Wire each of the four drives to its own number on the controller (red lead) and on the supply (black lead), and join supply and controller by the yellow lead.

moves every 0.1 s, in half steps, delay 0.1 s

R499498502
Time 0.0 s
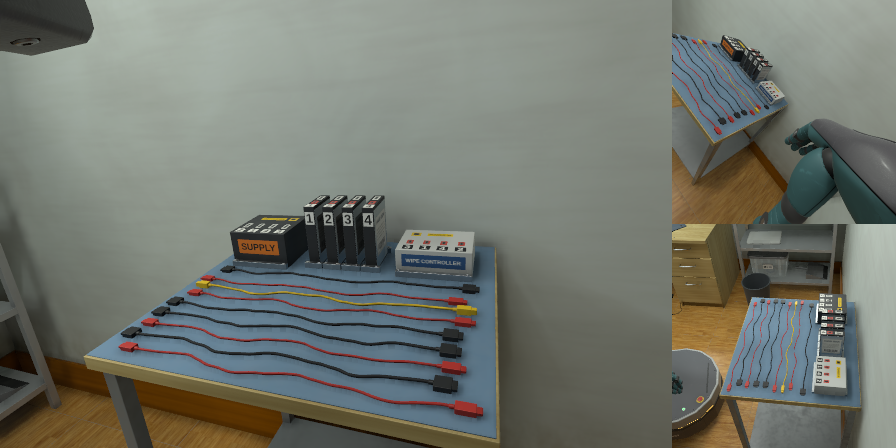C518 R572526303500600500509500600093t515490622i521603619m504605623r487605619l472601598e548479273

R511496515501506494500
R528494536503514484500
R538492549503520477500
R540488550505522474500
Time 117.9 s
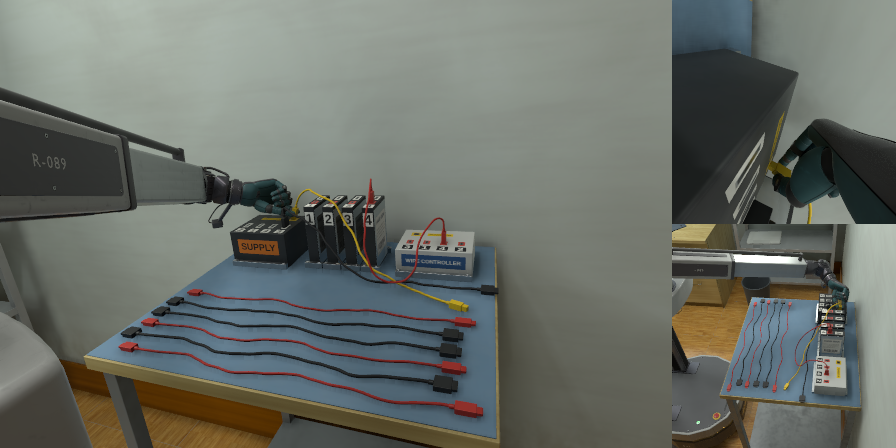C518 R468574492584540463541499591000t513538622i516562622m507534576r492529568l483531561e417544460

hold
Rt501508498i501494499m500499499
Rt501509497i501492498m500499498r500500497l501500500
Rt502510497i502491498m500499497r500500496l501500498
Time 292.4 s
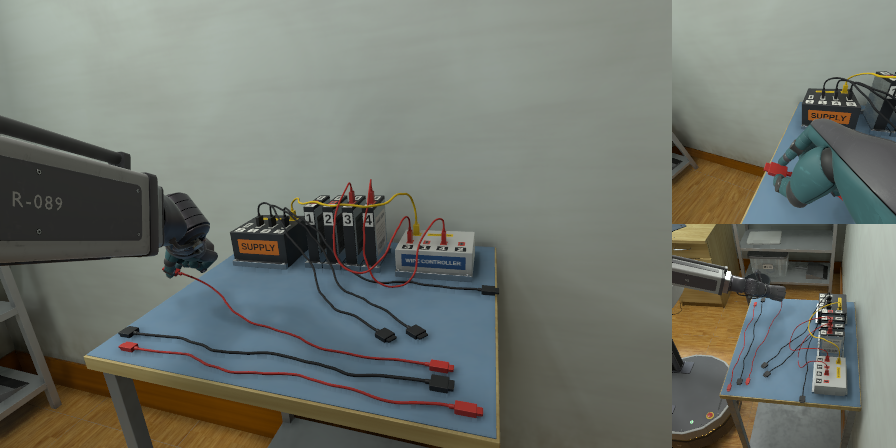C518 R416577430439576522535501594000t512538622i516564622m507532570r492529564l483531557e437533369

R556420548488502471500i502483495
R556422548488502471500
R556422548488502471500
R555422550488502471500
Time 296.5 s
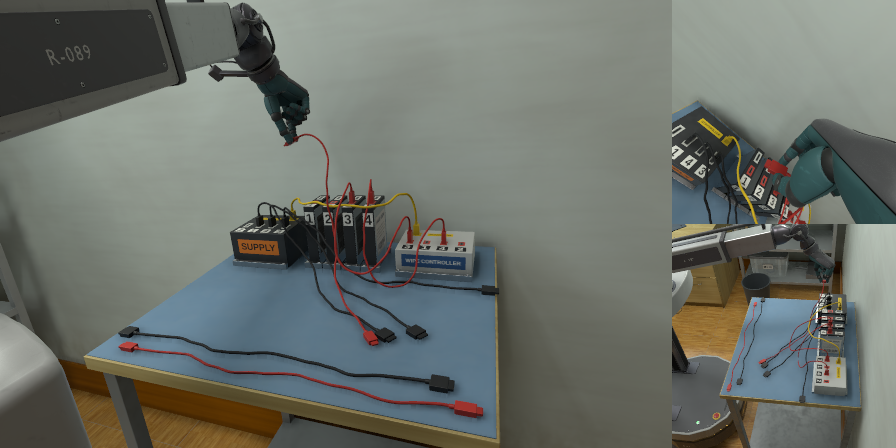C518 R482525464518598489540503591000t514538622i516564622m507532570r492529564l483531557e459478419

R573530488488500471500
R550546500486500466500
R525554513487500464500t502516493
R507562518486500466500
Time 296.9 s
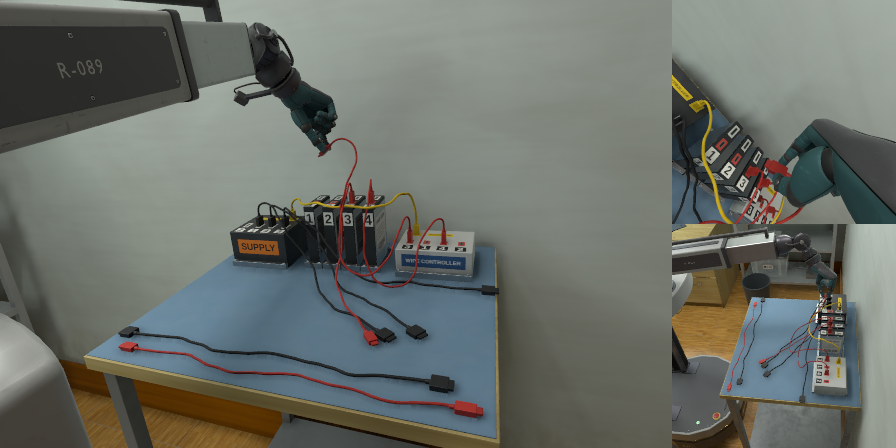C518 R494532462538591481541502591000t513538622i516564622m507532570r492529564l483531557e461485420

R500564520484500465500
R502564520484500465500
R502562520488500467500
R501556518488498471500
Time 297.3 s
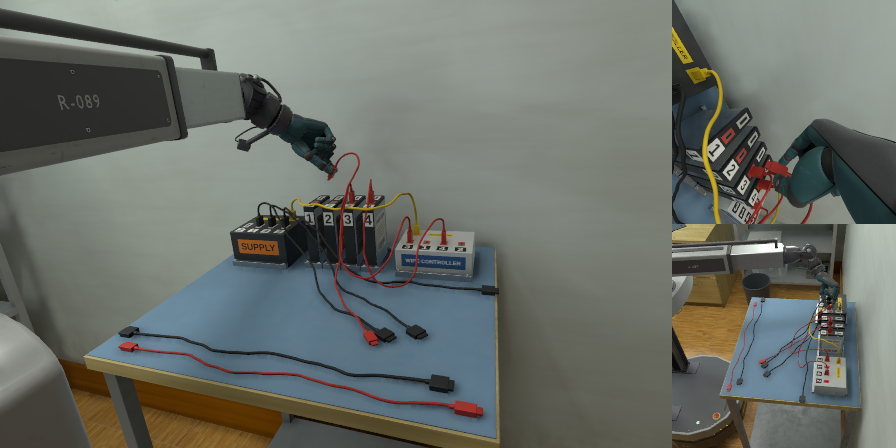C518 R495546466559575471542502591000t512538622i516564622m507532570r492529564l483531557e453502429

R501542513490498478500
R503528508494500484500
R503514503
R502506501499500497500
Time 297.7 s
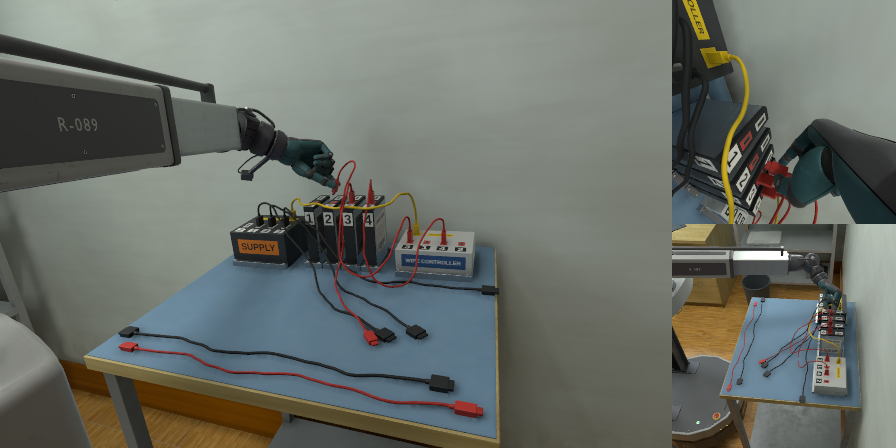C518 R496553469570563468541501591000t512539622i516564622m507532570r492529564l483531557e448515434

hold
hold
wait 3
Rt505516494
hold
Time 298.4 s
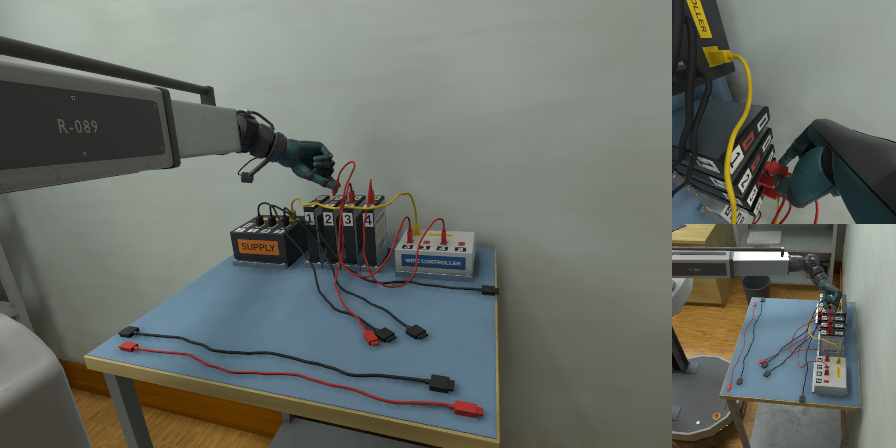C518 R496554469571563467541501591000t512539621i516564622m507532570r492529564l483531557e448516434

hold
hold
hold
hold
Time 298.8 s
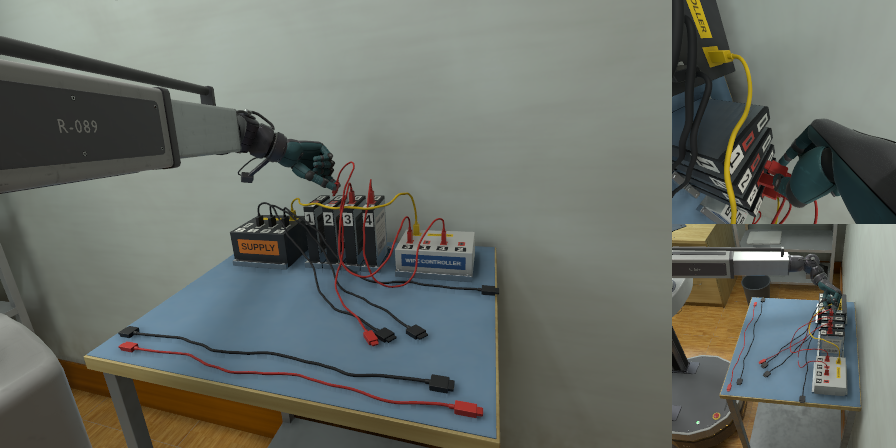C518 R496554469571563467541501591000t513538622i516564622m507532570r492529564l483531557e448516434

hold
hold
hold
hold
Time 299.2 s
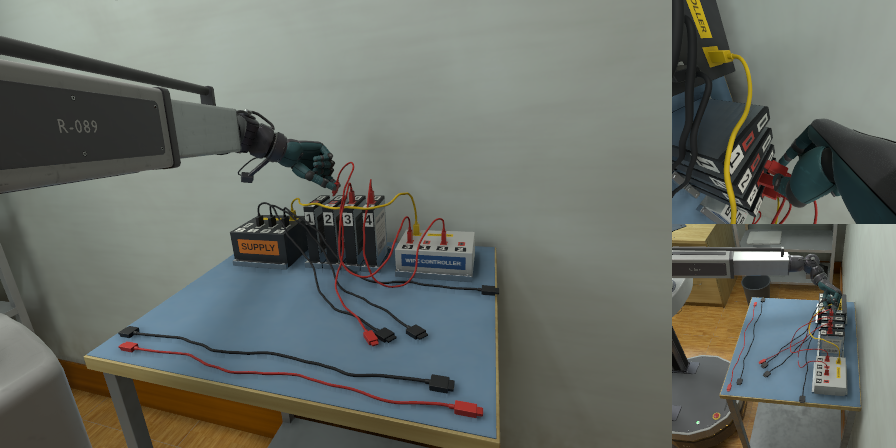C518 R496554469571563467541501591000t513538622i516564622m507532570r492529564l483531557e448516434

hold
hold
hold
hold
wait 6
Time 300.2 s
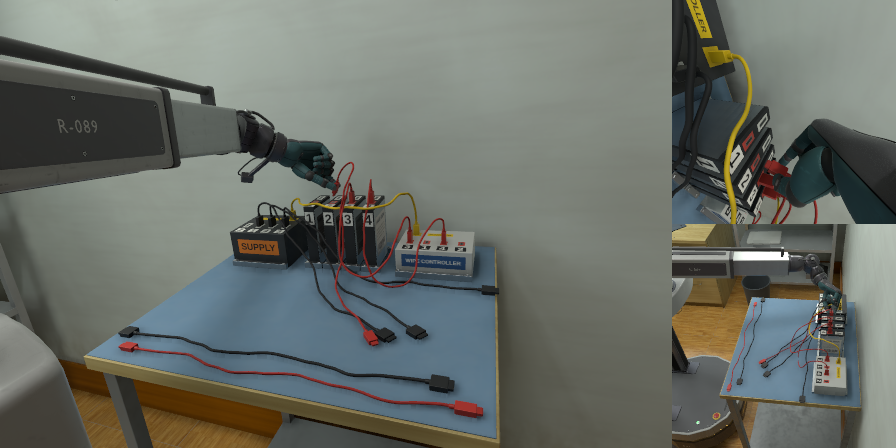C518 R496554469571563467541501591000t513538622i516564622m507532570r492529564l483531557e448516434

hold
hold
hold
hold
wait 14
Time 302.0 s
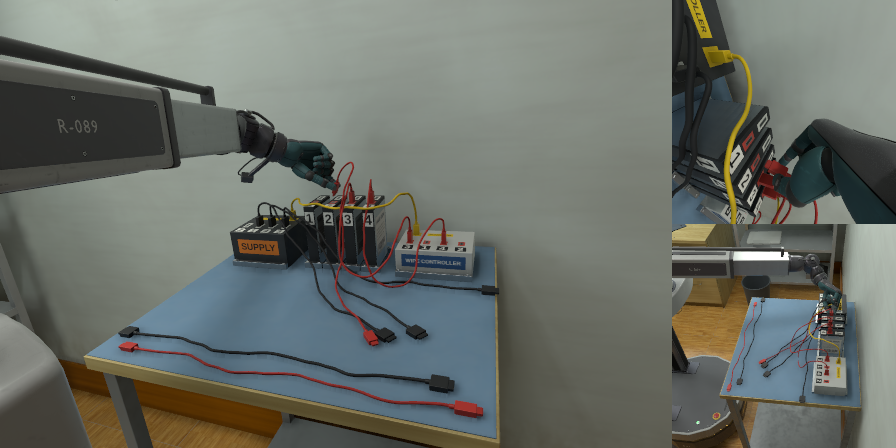C518 R496554469571563467541501591000t513538622i516564622m507532570r492529564l483531557e448516434

hold
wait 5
R496506500494498493500
R491510501487498486500
R488512502483498484500
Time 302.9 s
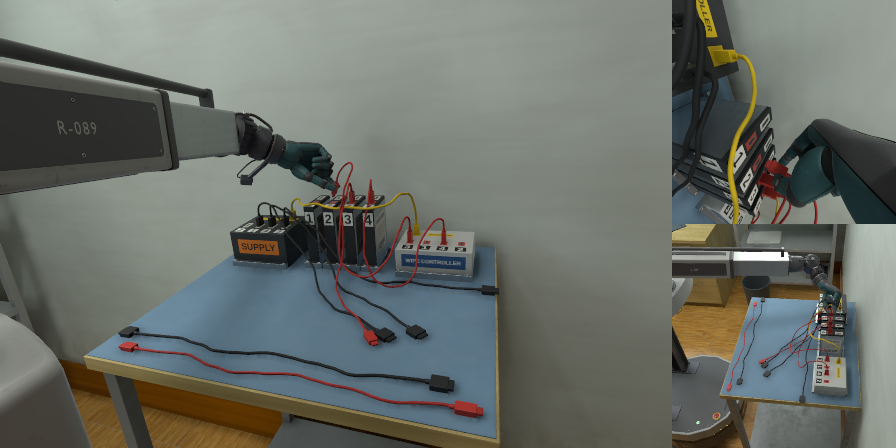C518 R495554469574557465540503591000t513538622i516564622m507532570r492529564l483531557e445519435

R490512502485498485500
R496510500491498490500
R503508499497500497500
R512506498t503517493
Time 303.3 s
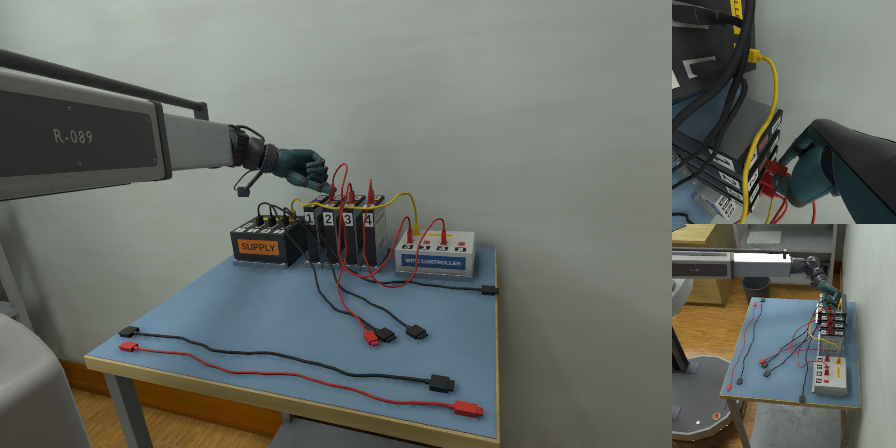C518 R493556469579549462540506591000t513538622i516564622m507532570r492529564l483531557e442523437

R513506499
R512508498
R507508499
hold
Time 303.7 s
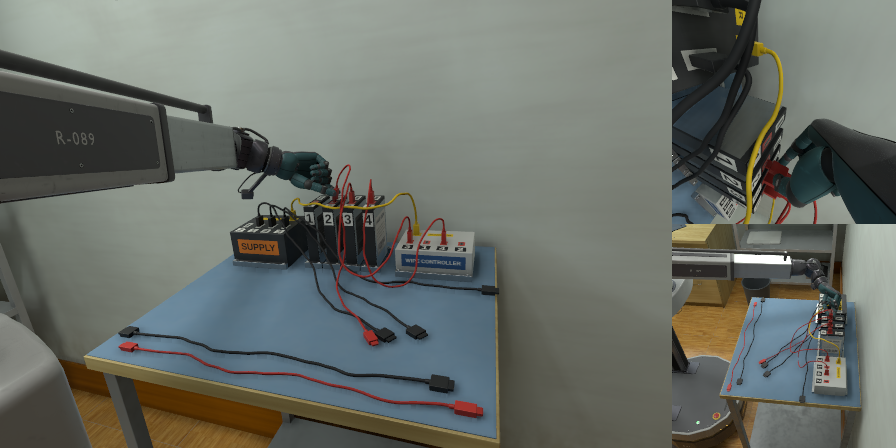C518 R495558469579549462540506591000t512538622i516564622m507532570r492529564l483531557e444524437

R503504499
hold
hold
hold
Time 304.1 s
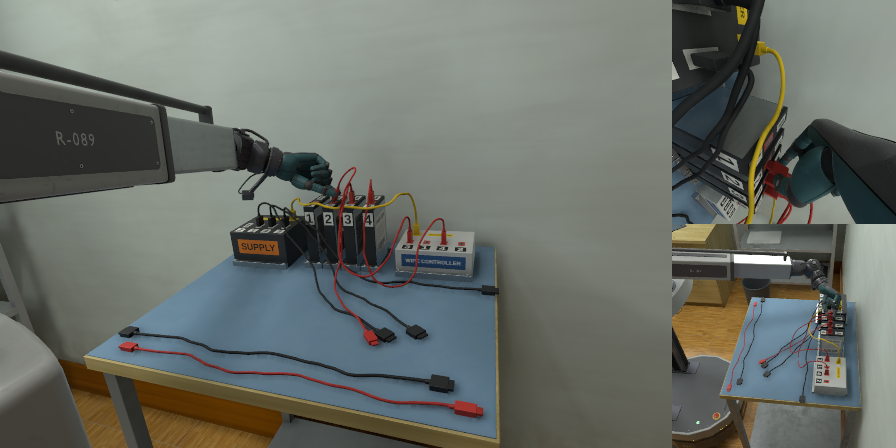C518 R495558468579549462540506591000t512538622i516564622m507532570r492529564l483531557e444524437

hold
hold
hold
hold
hold
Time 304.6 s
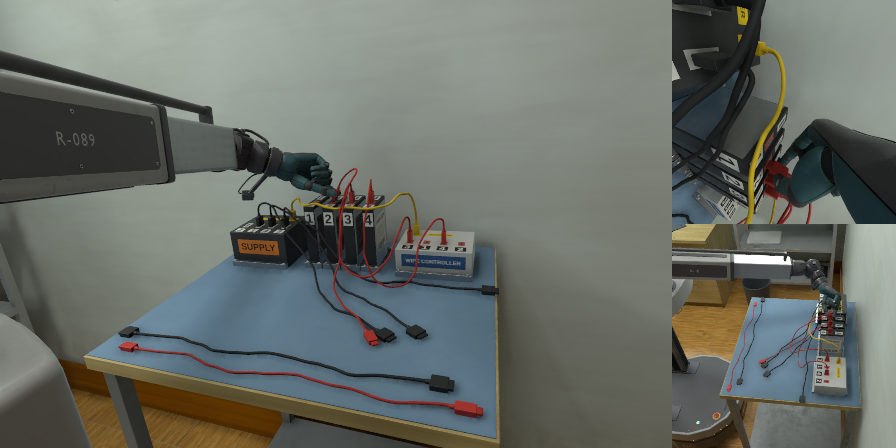C518 R495558468579549462540506591000t512538622i516564622m507532570r492529564l483531557e444524437

hold
hold
hold
hold
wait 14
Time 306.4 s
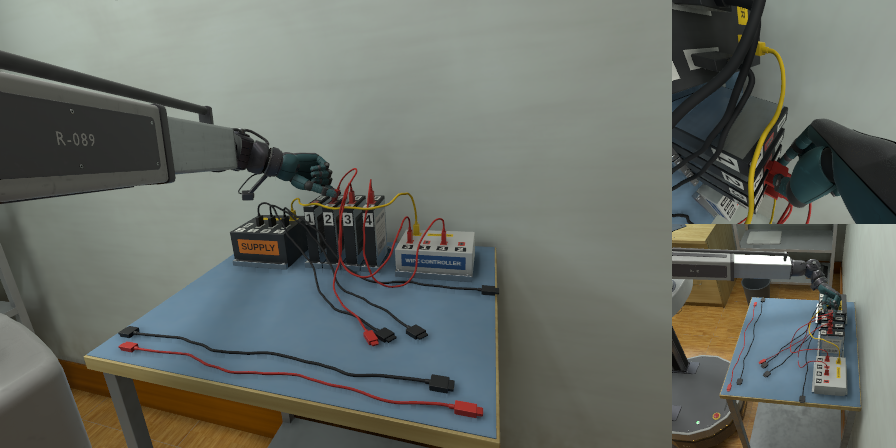C518 R495558468579549462540506591000t512538622i516564622m507532570r492529564l483531557e444524437

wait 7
Rt505517493
hold
hold
hold
hold
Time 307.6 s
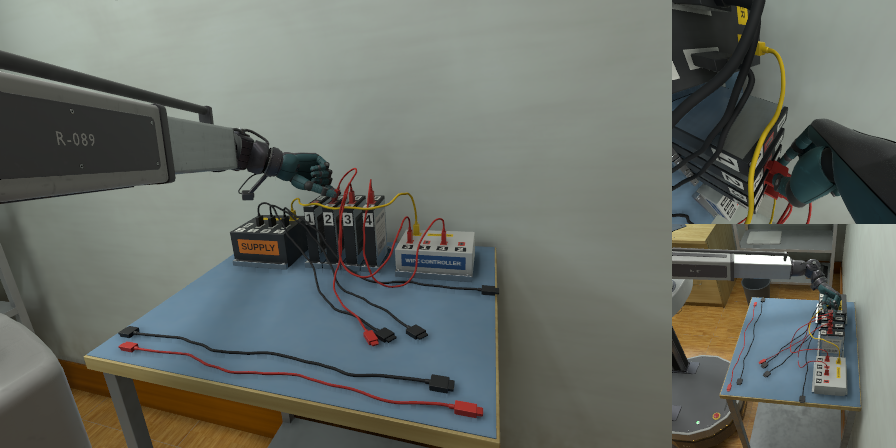C518 R495558468579549462540506591000t513538622i516564622m507532570r492529564l483531557e444524437

hold
hold
hold
hold
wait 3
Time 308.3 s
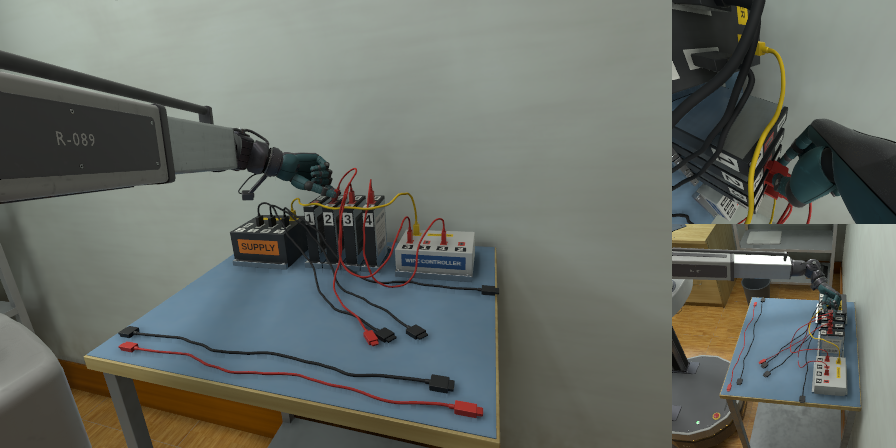C518 R495558468579549462540506591000t514538622i516564622m507532570r492529564l483531557e444524437

hold
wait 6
R503500499508496497500
R501500498515492496500
R498500499513494495500t503517493
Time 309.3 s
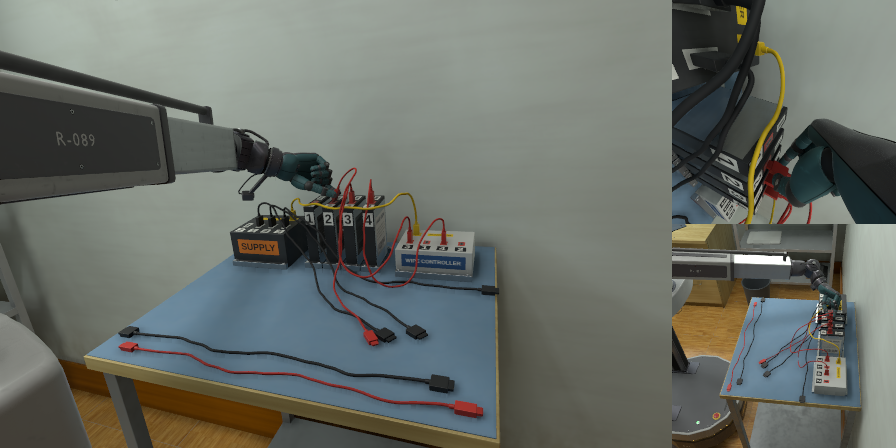C518 R495558469580549464539504592000t514538622i516564622m507532570r492529564l483531557e444525436

R496500500510498498500
R495500502507500499500
R495500502507500499500
R495500502507500503500
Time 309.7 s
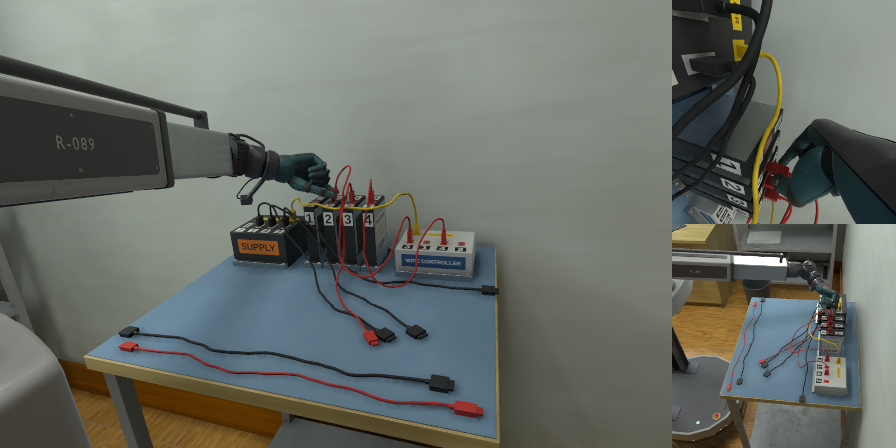C518 R494558469582550470537495593000t513538622i516564622m507532570r492529564l483531557e442527432

R497500501509500510500
R500498500509498519500
R503498499511498526500
R504498500507498518500
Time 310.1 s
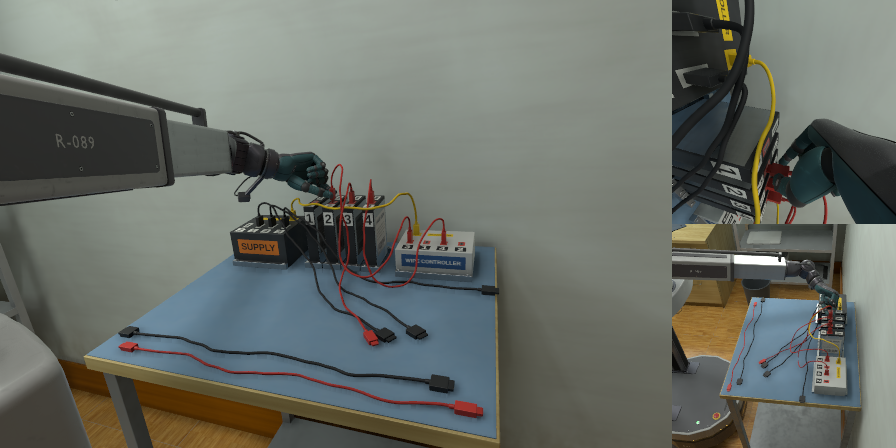C518 R493558469576559475537492593000t513538622i516564622m507532570r492529564l483531557e445522430

hold
hold
hold
hold
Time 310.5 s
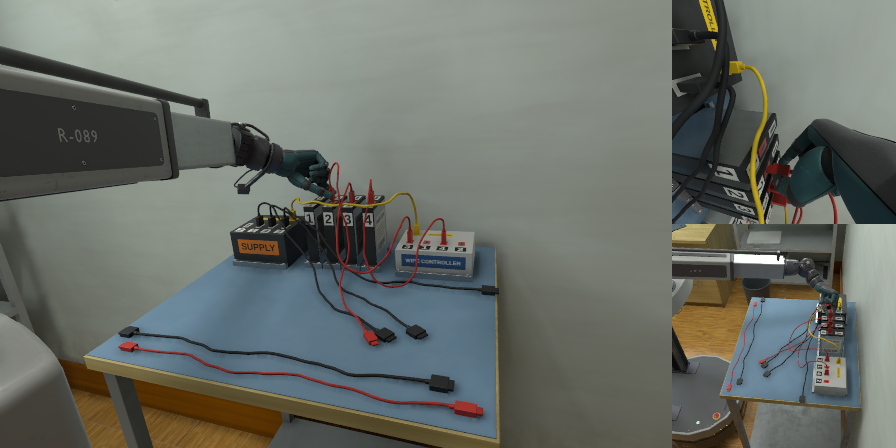C518 R493558469573564477537492593000t513538622i516564622m507532570r492529564l483531557e445521429

hold
hold
hold
hold
